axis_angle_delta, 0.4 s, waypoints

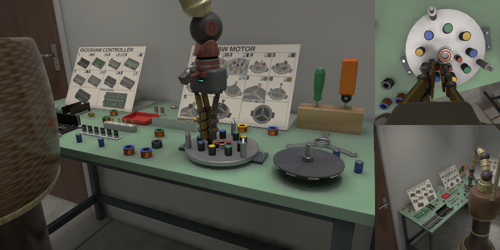R 108 -565 64, 0 0 -100, -80 -60 0, 10. Base. Camera -678 -414 361, 94 -11 -32, -13 -99 -5

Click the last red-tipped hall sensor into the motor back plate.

position: 0.0 0.2 -1.3; rotation: -0.99 0.08 -0.12 0.1; gripper: 0.0
